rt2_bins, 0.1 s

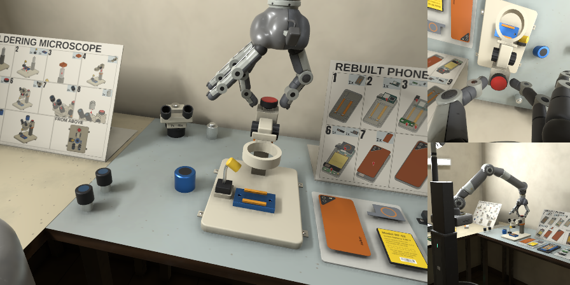R 634 -258 208, 0 0 -100, -16 99 0, 46, tips 0 -35 176, 30 122 159, 0 34 178, -30 125 157. Base. Camera 33 -235 407, 87 13 -47, 18 -98 5

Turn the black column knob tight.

0 128 128 128 128 128 116 201 128 128 128 128 128 128 128 128 128 128 128 128 128 128 128
